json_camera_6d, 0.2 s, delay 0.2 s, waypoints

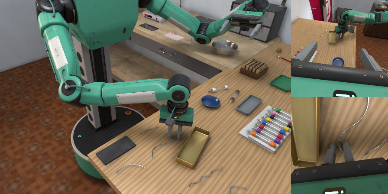R 106 139 855, 0 80 60, -98 -11 15, 19. L 355 -248 915, -59 71 -39, -75 -30 58, 110. Camera 1500, 0 -80 -60
{"right": {"position": [0.106, 0.139, 0.855], "rotation": [-0.182, 0.594, -0.783, -0.983, -0.109, 0.146], "gripper": 0.019}, "left": {"position": [0.355, -0.248, 0.915], "rotation": [-0.296, -0.635, -0.714, -0.754, -0.303, 0.582], "gripper": 0.110}}

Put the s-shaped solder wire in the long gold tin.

{"right": {"position": [0.106, 0.141, 0.857], "rotation": [-0.183, 0.594, -0.783, -0.983, -0.107, 0.148], "gripper": 0.000}, "left": {"position": [0.354, -0.247, 0.914], "rotation": [-0.297, -0.634, -0.714, -0.754, -0.303, 0.583], "gripper": 0.110}}
